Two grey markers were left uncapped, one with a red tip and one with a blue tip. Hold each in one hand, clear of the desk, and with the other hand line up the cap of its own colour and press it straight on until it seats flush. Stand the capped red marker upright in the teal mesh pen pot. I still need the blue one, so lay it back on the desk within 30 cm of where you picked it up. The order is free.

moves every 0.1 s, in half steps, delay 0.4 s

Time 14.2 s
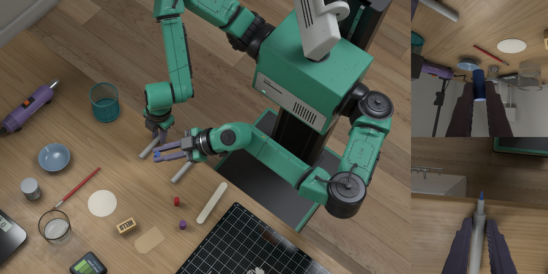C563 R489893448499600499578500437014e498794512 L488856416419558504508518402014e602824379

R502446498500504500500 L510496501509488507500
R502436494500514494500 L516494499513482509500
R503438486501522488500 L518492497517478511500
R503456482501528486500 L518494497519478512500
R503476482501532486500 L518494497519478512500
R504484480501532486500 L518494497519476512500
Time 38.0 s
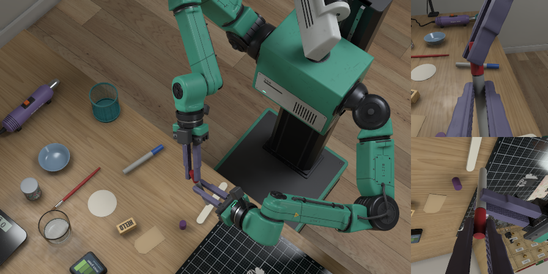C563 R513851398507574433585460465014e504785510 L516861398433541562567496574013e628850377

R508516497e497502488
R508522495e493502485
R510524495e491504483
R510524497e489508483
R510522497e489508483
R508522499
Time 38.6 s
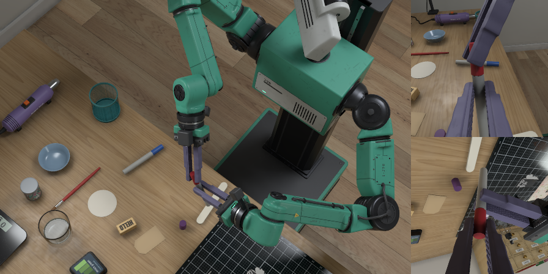C563 R514853397507573432585460465014e504786509 L516862398434542562567495574013e628850377

hold
hold
hold
R502504502
R498492504
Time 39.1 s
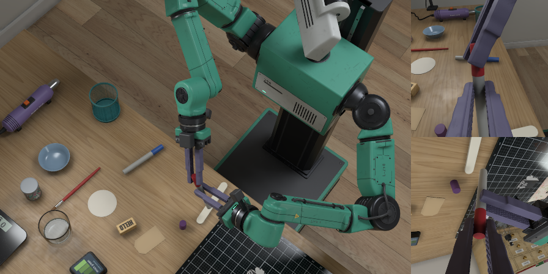C563 R514855397507573432585460465014e502788508 L517864397434544561567496574013e628850378

R494486506
R494484506
R496488504
hold
hold
L504502500502500500527
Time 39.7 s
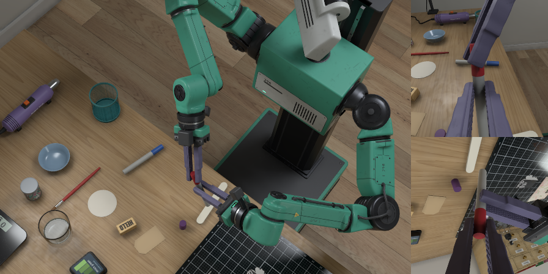C563 R514852398508574433585460465014e502788510 L516861398433542562567496574013e628850377

hold
hold
hold
hold
hold
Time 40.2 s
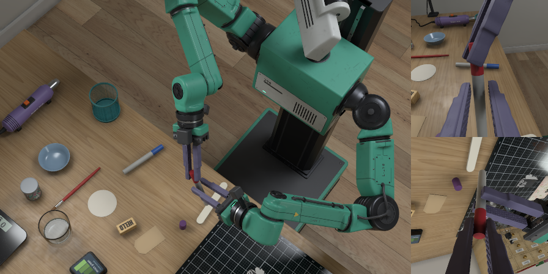C563 R513851398507574433585460465014e501788510 L516861398433541563567496574037e627850377

R484486519502496502500 L506494496
R467476539504490502500 L511490491
R455476557507480507500 L515488489
R449480564509472511500 L517488487
R447484566507466513500 L519486483
R447486566507466515500 L520486481
R446488568509466515500 L518486481
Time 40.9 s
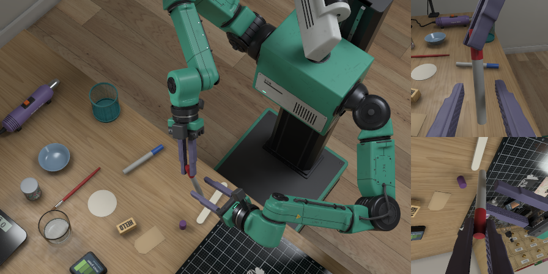C563 R509849402509574434586461468014e500793516 L517860397433540563567496574040e628850377

R446486568509466515500 L516486479
R445486566507466515500 L514488477
R445486566507464515500 L510490475498500498500
R444486568509464515500 L508492473
R444486568509466515500 L506494474500500500500
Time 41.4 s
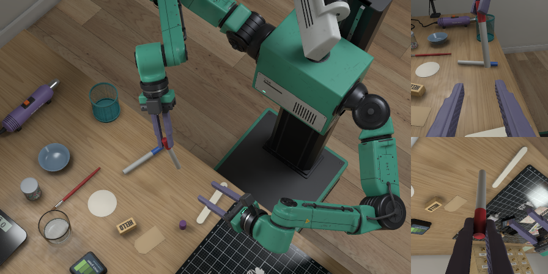C563 R494844420519580443596473493014e496808526 L522857392433540562567496574040e631848377

R444486568507466517500 L502494474
R444486568507466517500 L500494474
R444486568509466515500 L498496474
R444486568509466515500 L498498472
R442484568509466515500 L498496472
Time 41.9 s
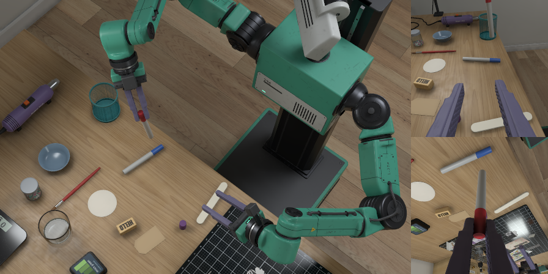C563 R478841437525585455596485524014e496811528 L524854385433541562567495574040e631847376

R445484566507466515500 L498496474
R456488553505472512500 L500498480
R469492538505480510500 L499498486
R484494521 L501498492
hold
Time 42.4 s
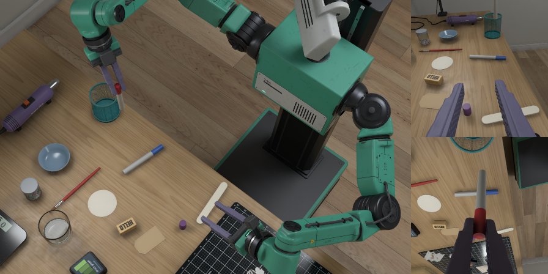C563 R462837456526591468585495553014e496807525 L523853377433541562567495574040e626845376

hold
hold
R504526500
R502558500
R502580502
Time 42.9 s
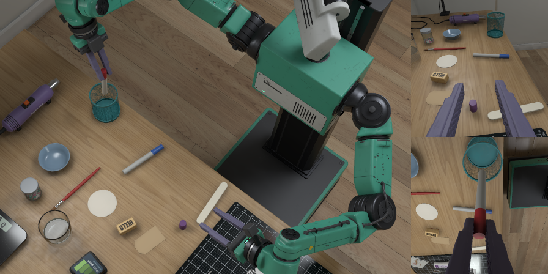C563 R454836464524594474576498565014e496804522 L523853373433541562567495574040e624845376

R502588502
R502584500
R504572500 L504498500
R504550500
R502528502
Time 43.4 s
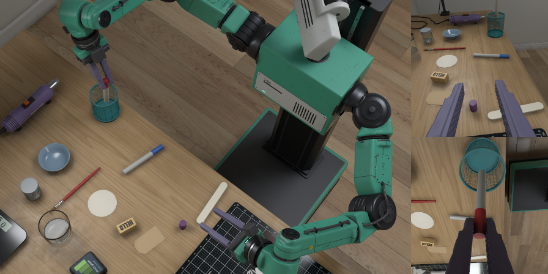C563 R454849464524594475576498565014e495811526 L523853373433541562567495574040e624845376

R502510502
hold
hold
R504498500500500500526
hold
